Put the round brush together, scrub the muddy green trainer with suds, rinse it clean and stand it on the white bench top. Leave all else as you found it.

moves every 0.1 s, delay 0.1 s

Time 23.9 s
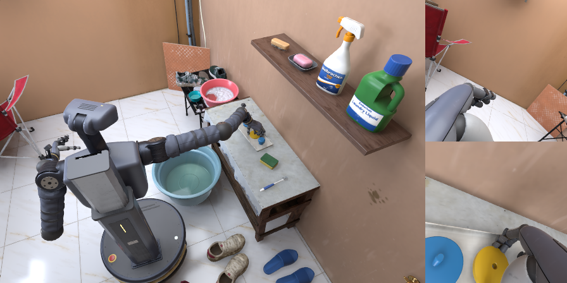C549 R568810533500600500600500496062t515509625i524586625m506587625r490540563l479539557e513733464 L300775482556540572577507437096t515512623i521394624m504394625r487393622l472396602e306803366

R499466501t500510499i500495500m500494499r500500497l501501498
R496466505t500507500i500497500m500495500r500500497l500500498
R491470510t500506500i500498500m501496500l500500498
R485480518t500505500m501497500r500501498l500501498
R481490523t500504500i500499500r499502500l500501500
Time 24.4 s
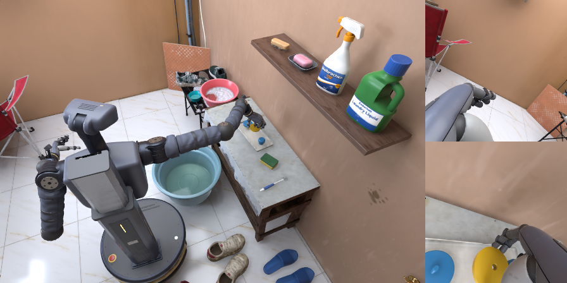C549 R566794536500600500600500495064t515508624i524586626m506587625r491540559l479539554e514731462 L300775482556540572577507437096t515512623i521394624m504394625r487393622l472396602e306803366

R481497523t500503500m500498500r499501501
R485500519i499500500r500500503l500500502
R491500510l500499503
Rr500500503
Rt501505500i500498500r500500501
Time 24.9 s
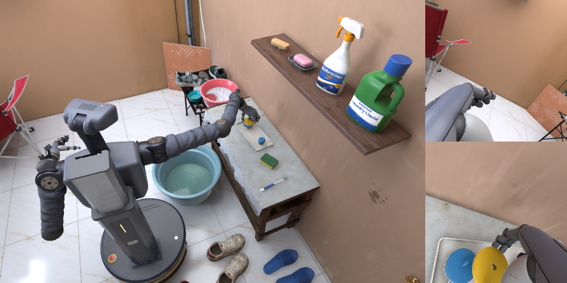C549 R558793545500600500600500495065t515507624i523586626m506587626r490541561l478540556e511733468 L300775482556540572577507437096t515512623i521394624m504394625r487393622l472396602e306803366

R500500500t501506500m500496499l501500500
R500500502t501507500r500501498l501501498
R500502508t500506500
R500503515t500505500m500497500
R500506520t500504500i500499500m500498500
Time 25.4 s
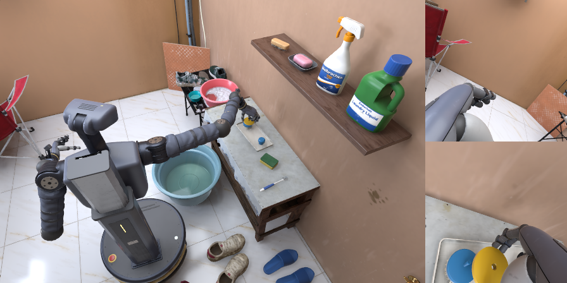C549 R559793547500600500600500496064t516507624i524586625m506586625r490541561l479541555e509735472 L300775482556540572577507437096t515512623i521394624m504394625r487393622l472396602e306803366

R500508520t500503500r500500501l500499501
R500510513
R500511505r500499502l500499502
R501511501t500504500
R501510500
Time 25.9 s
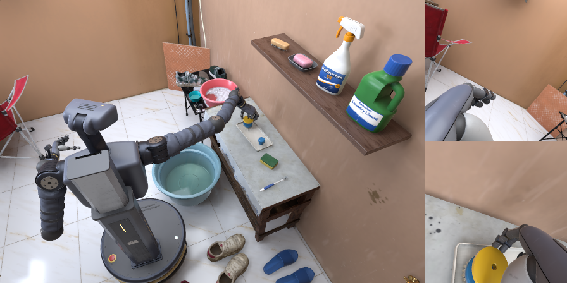C549 R559798554500600500600500496064t516507624i524586625m506587625r490541562l479540556e503739480 L300775482556540572577507437096t515512623i521394624m504394625r487393622l472396602e306803366

R500510500
R500510500
R500509500
R500507499
R500504499
